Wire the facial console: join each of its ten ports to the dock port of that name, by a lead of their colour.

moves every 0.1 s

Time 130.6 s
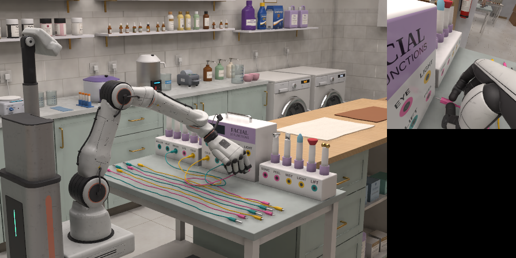C512 R548670806528591532570503429000t525552655i526578657m509564590r486561581l469559573e429575745

hold
hold
R502498503497501503500
R505497506494501505500
R505498507496501504500
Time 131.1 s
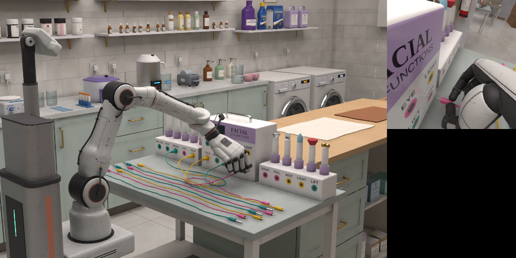C512 R549669807525593527570502428000t525552655i526578657m509564590r486561581l469559573e432576747

R504499504t501506497i501494497r500500499
R503499502500500500500t500507497l500501499
R503499502t500506497m500500499
R503499502t501504498i501496498
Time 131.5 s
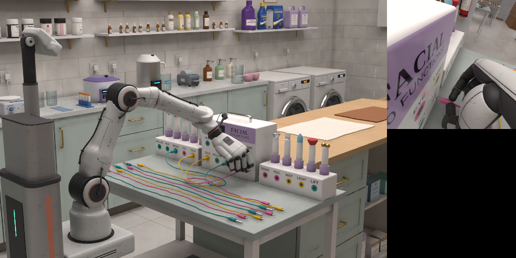C512 R551669809524594526569503428000t525552655i526578657m509564590r486561580l469560572e434577749

R503499503m500499500l501500500
R504499504
R504499504m500500501l501499501
Rt501505498
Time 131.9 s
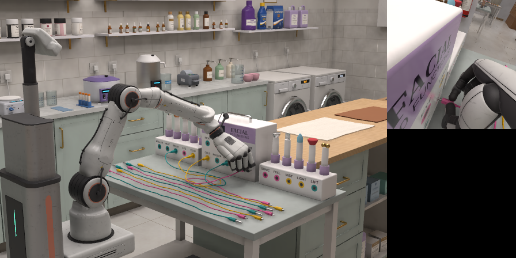C512 R553669811524594526569503428000t525551655i526578657m509563590r486561580l469559572e435579751

hold
hold
R500499500t501507497i501494496
R501499501t501511495i502490494m500500501r500500501
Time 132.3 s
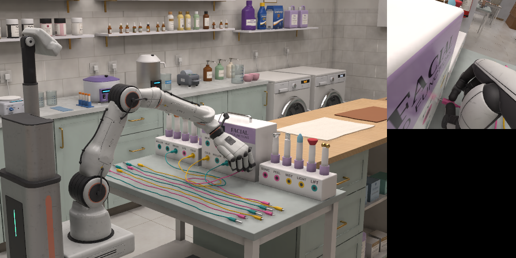C512 R553669811524593526569503428000t525551655i526578657m509564590r486561580l469559573e435579751

R502499502t502515493i503486492
R502499503t502517492i503484491m500500499r499500499
R502499503t503519490i503482489
R502499503l500501499
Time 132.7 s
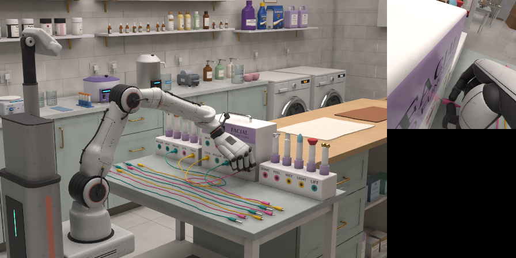C512 R554669812524593526569503428000t524552655i526578657m509564590r485561580l469559573e436579752

R502499502r500501499
hold
hold
R502499502
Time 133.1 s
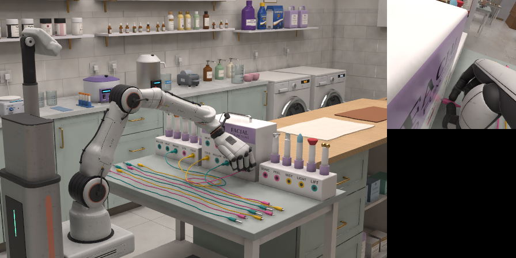C512 R554669812524593526569503428000t524552655i526578657m509564589r486561580l469560572e436579752

R503499502
R504499504
R505499505
R505498506
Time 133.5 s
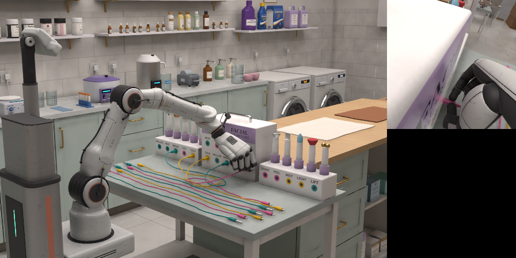C512 R555670813524594526569503428000t523553654i526578657m509564589r486561580l469560572e437580753

R505499505
R504498504
hold
hold
R501498500t503509496i502490495
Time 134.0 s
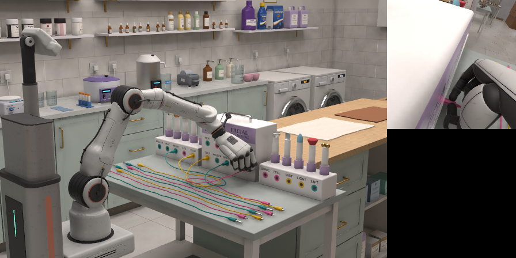C512 R555670813524593526569503428000t522553654i526578657m509564589r486561580l469560572e438580753

R499498498t501500500i500499500
R498499497t500499500i500501500
R497499497t500498500i500502500
R497500497t500498500i500503500
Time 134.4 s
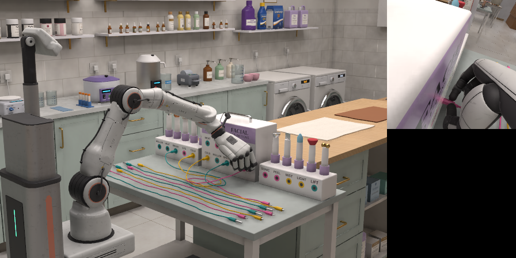C512 R555669813524593526569503428000t522551655i526580658m509564589r486561580l469560572e437580752

R497498496t500497500i500503500
R495491494t501492500i499509499m500499506r500497504l501498504
R493483491500501500500t501492500i498510499m500499508r500496505l500498504
R492478483500504500500t502495500i499507499m500500508r500497509l501497508
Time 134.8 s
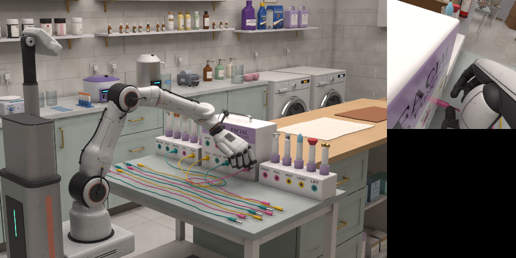C512 R552665810525593526568502427012t523543655i525590657m509563596r486558584l469557576e435578750

R495479476500509500500m500500508r500499507l501499505
R500486471500514499500m500499507r500500506l501500504
R505495470499517499500m500500503l501500502
R507501470499518499500m500500503r500500503l500500502
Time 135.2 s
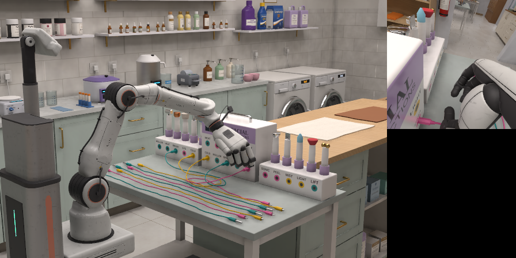C512 R553660797531593520552502414013t524542655i525591656m509562603r486557591l470556582e433577747

R508502469499518499500l500500502
R508503469499518499500r500500502l500500502
R509502469500519499500
R509503469500519498500l501499501
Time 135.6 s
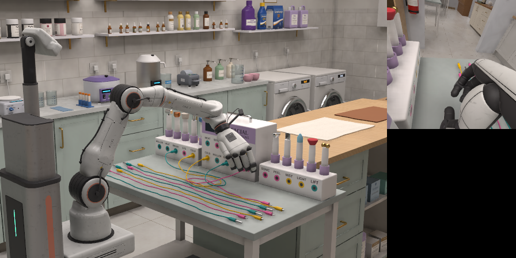C512 R557661785536593512530501404013t524542655i525591656m509562605r486557594l469556584e437579748

R508503469499519498500l501499501
R508503469499519499500
R509502470499518499500
R509502470499518499500
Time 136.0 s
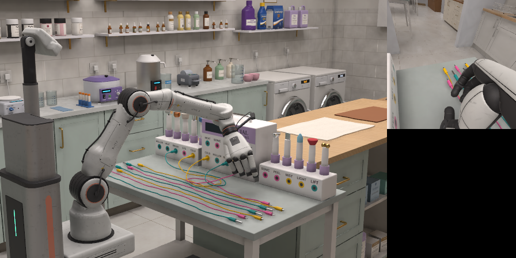C512 R561662770540592500499500400013t524542655i525591656m509562605r486557594l470555585e444582750

R508502470500519499500
R509504470500518498500
R510507470499517498500
R510513472499515499500
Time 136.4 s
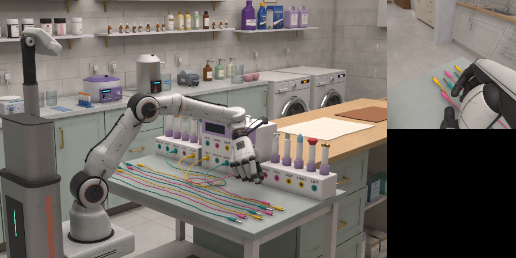C512 R565665756540591489472500404013t524542655i525591656m509562605r486557594l470555585e453588750

R510518477499511499500
R508519483499506499500
R505515491500503500500
R502507496
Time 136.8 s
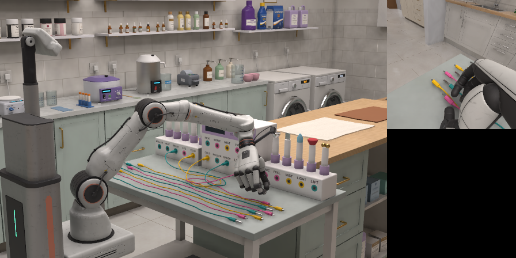C512 R568672750539591485464500407013t524542655i525591656m509562605r486557594l470555585e459592750

hold
hold
hold
hold
R497505494t500503500i500497500
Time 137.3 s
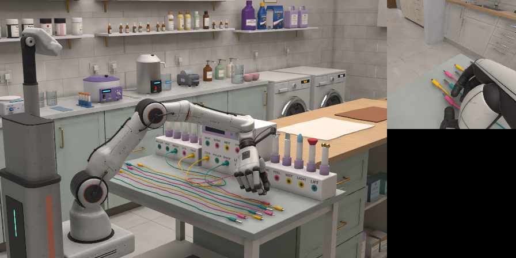C512 R568673750539591485464500407013t524542655i525591656m509562605r486557594l470555585e459593750

R495511488t500505500i500495500
R495514487
R497512491t500503500i500497500
R499508497t500500499i500498499r500500499l500500499
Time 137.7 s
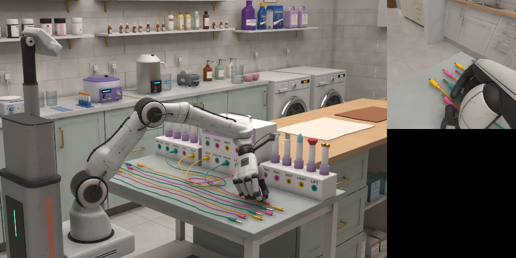C512 R567679745539591485464500407005t524547655i525587657m509562605r486557594l470555585e459591748

R500504503t500499500i500499500r500499500l501500500
R501501507t500499500i500498500r500500499
R502500506t501503499i501495499m500500497r500501497l500500498
R501502504t500501500i500499500m499500500r500501500l499500500
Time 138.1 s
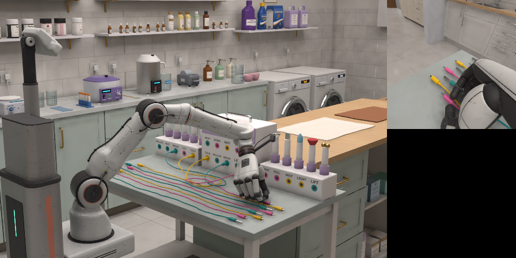C512 R568680747539591485464500407003t525548654i526583656m509562603r486557592l470555583e460593749

R501503503t500503499i500498499m500500498r500500498l500500499
R500504502t500503499i500498499m500500497r500500497l501501497
R499506501m500500496r500500496
Rt500502500i500498500m500500496r500501497l500501497
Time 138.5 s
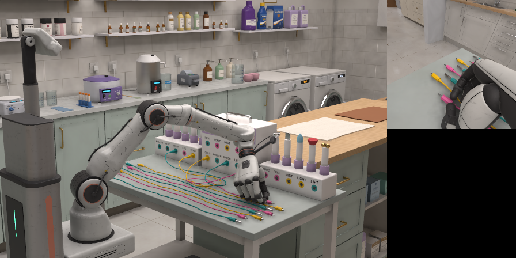C512 R568682748539591485464500407000t525551653i526582655m509562600r486557589l470556580e461594750

Rt500502500i500498500r500501498
Rt500503500i500498500m500500497r500501497l500501498
Rt500502502i500498502m500500507r500499506l501499505
Rt500500501i500500501r500499506
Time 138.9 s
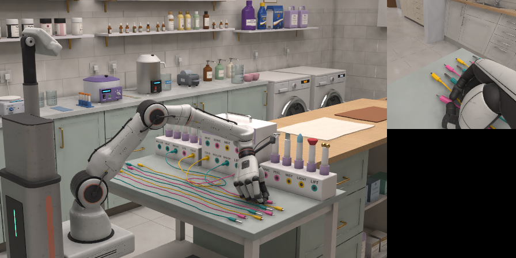C512 R568682748539591485464500407000t525552654i526580656m509562599r486558588l470557580e461594750

Rt500503498i500497498m500500502r500500502l501499502
Rt500507496i501494496m500500495r500500496l500500496
Rt501506497l501500496
Rt501508497i501492497m500500495r500500496l501501496
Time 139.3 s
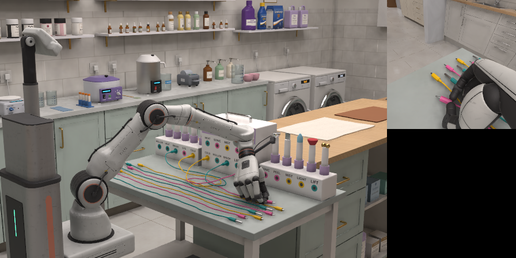C512 R568682748539591485464500407000t524553654i526580656m509562599r486557589l470556580e461594750

Rm500500496r500501496l501501497
Rm500500496r500501496l500501497
Rt501509496m500500496r499501496l500501497
R500498500m500500496r499501496l500501497
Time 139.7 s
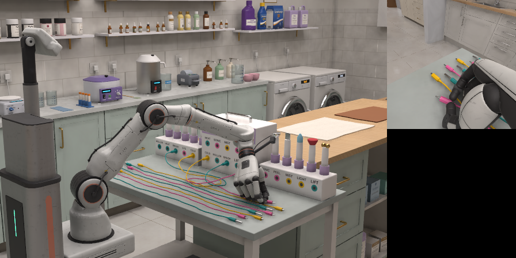C512 R568682748539591485464500407000t524553654i526580656m510562594r486558584l470557576e460594750

R499492500m500501496r499501496l500501497
R498485501500499499500
R498479504500495499500i502492495m500502498r500502498l500501498
R498476507500491500500
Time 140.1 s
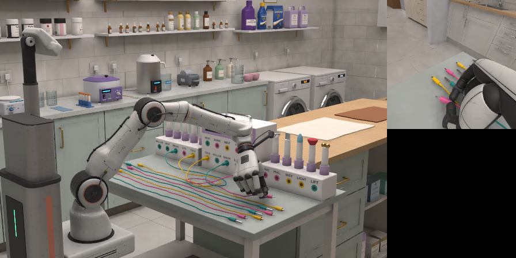C512 R568675750541590487469500405000t524553654i526580656m510564590r486560580l469559573e458591749

R498480510500488501500
R499486511501484500500
R500492512501482500500
R500494511500482500500
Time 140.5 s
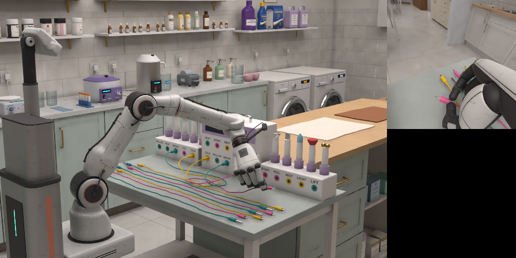C512 R568670755542591497492501400000t524553654i526580656m510564589r486560580l469559572e451585747

R501496512500482500500
R501497512501481499500
R500497512501481500500
R500497512501481500500
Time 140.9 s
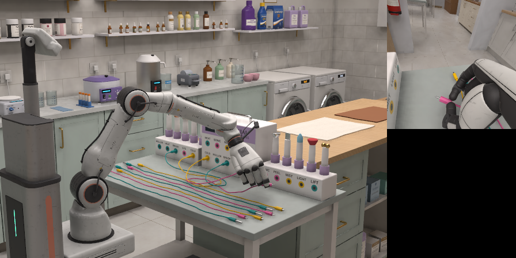C512 R569669761540591509520501402000t524553654i526580656m510564589r486560580l469559572e444580744

R501496511501481500500
R501497511501481500500
R501497512501481499500
R502498512501482499500
